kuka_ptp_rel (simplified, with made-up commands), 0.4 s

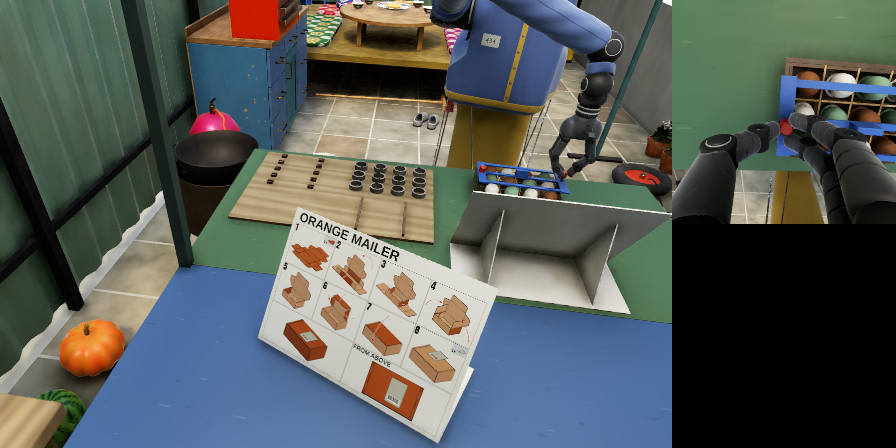R joints 112 -10 -109 102 -63 17 -81, 550 297 943, 0 1 -100, 24 -97 -1, 6, tips 0 -16 176, 15 16 178, -15 10 178. Torso joints 667. Base. Camera 1977 146 1604, -75 -32 -59, -42 91 3

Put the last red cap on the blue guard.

PTP_REL {A1 -0.66, A2 -0.22, A3 -0.53, A4 -0.13, A5 0.29, A6 -0.68, A7 -0.02}
GRIP(0.0)
